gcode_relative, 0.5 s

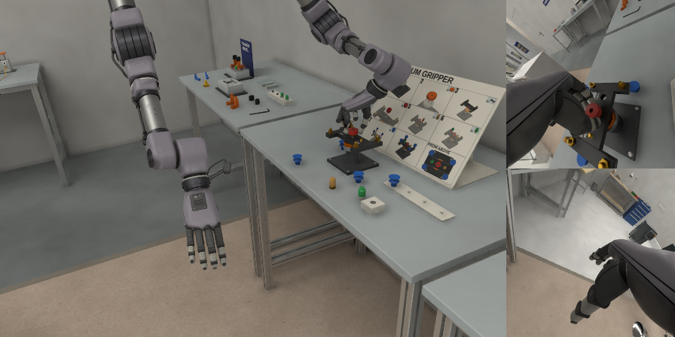R 615 -96 43, 0 0 -100, 100 0 0, 96, tips 15 -12 123, 26 105 124, 5 106 125, -16 106 122, -40 102 103. L 281 412 122, 1 -4 -100, 59 81 -2, 26, tips 15 -28 124, 22 -69 126, 5 -68 126, -12 -43 56, -28 -40 51. Base. Camera 1408 -143 640, -87 17 -46, 23 97 -8

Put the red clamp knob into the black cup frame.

T2 G91 G1 X-0.4 Y-1.0 Z-0.2 A2.3 B0.5 C45.2 S37.3
T2 M100 (thumb) 0.0 7.2 0.1
T2 M100 (index) 0.3 -5.4 0.2
T2 M100 (middle) 0.0 -5.8 0.2
T2 M100 (ring) -0.1 2.5 5.1
T2 M100 (little) -0.3 0.7 3.4
